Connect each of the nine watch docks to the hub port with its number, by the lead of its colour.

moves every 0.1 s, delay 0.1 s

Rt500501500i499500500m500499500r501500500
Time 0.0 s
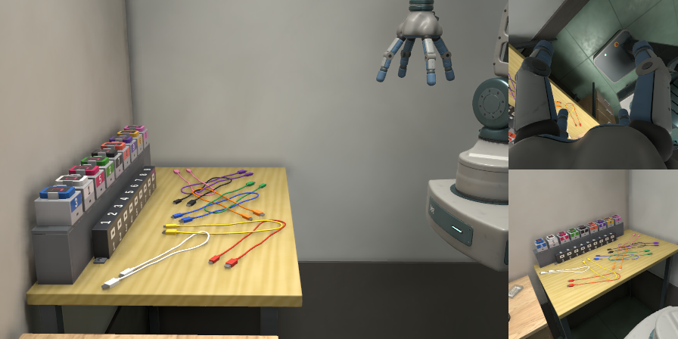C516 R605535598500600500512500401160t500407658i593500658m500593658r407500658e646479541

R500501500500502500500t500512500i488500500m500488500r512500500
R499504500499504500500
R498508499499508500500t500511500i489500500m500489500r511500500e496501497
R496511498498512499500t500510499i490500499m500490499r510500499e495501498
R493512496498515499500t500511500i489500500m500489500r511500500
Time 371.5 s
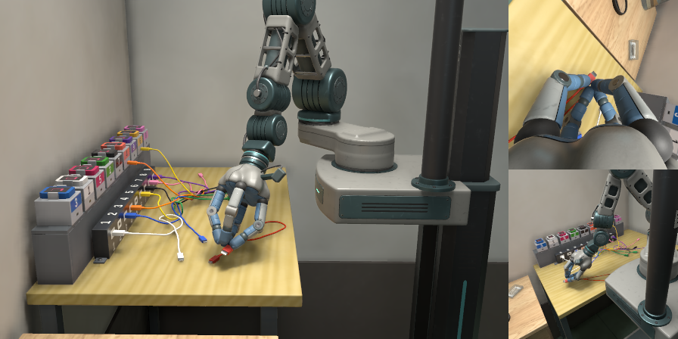C516 R487604498468572438405477523011t500480658i508500657m500511658r491500657e521491562

R498497498
hold
R500499500
hold
hold
R499495501500503499500
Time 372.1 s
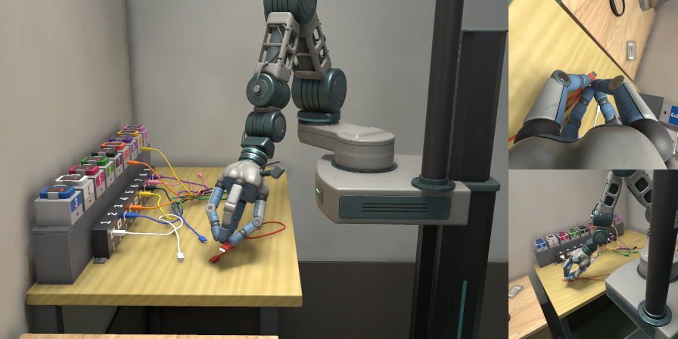C516 R486603498468572438405477523011t500480658i508500657m500511658r491500657e521490562

R498489503499506499500
R495483509499509498500
R492478516499513497500
R487476524498516497500
R484476530497518497500
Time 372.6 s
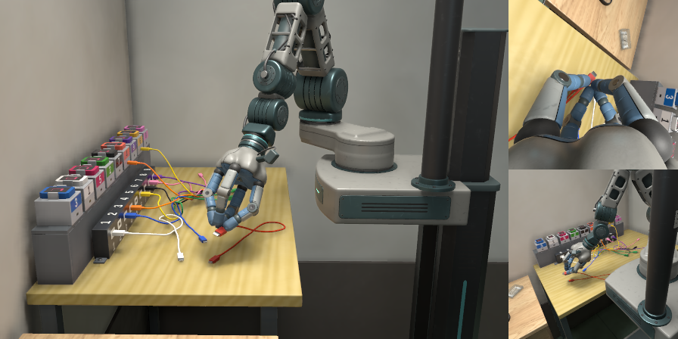C516 R482594504459572444411482541011t500480658i508500657m500511658r491500657e529485571

R481479535497519497500
R479482538497520497500
R478487540497519497500
R478491540497519497500
R477495541496519498500e510500513
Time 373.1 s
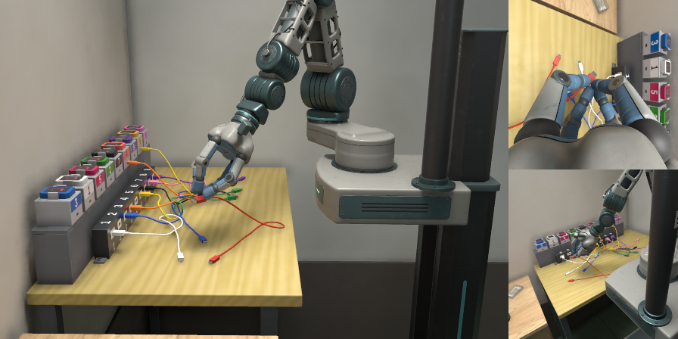C516 R471586524446572456430490570011t500480658i508500657m500511658r491500657e536481583

R476499543496519498500e508503510
R476503544496519499500
R475507543496519499500
R473512543496519499500
R474515542496519499500
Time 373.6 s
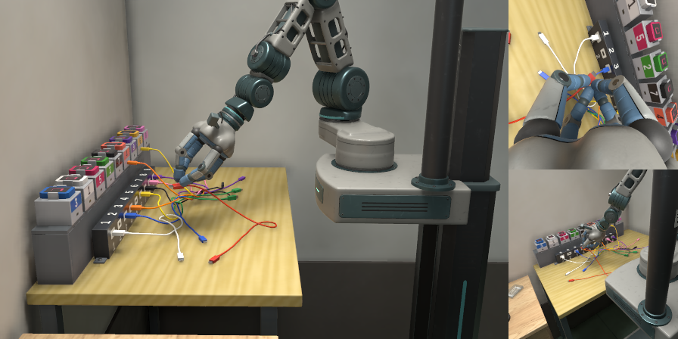C516 R457588547435571471458498591011t500480658i508500657m500511658r491500657e535483587

R474519541496518499500t500514493i483500490m500480488r517500490
R474522538497517499500
R476524532497514500500
R479522524498511500500t500516492i480500487m500476485r521500487
R482519517499507500500t500519490i477500484m500473482r524500484
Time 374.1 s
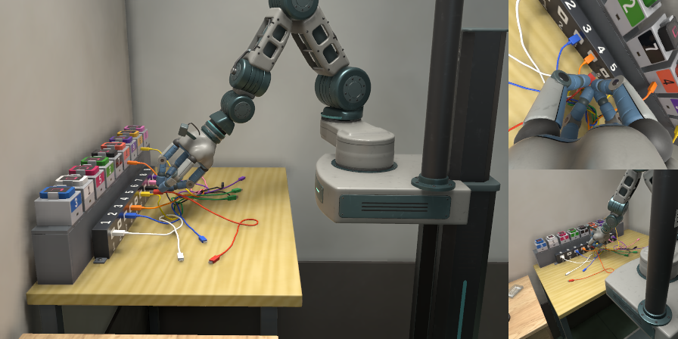C516 R444598565431570485483504598011t500480658i508500657m500511658r491500657e525489586

R485515510499504500500t500521488i474500481m500470479r527500481
R489511505t500519490i477500484m500473482r524500484
R493507503t500514494i485500491m500481489r516500491
Rt500513494i486500492r515500491
Rm500482489
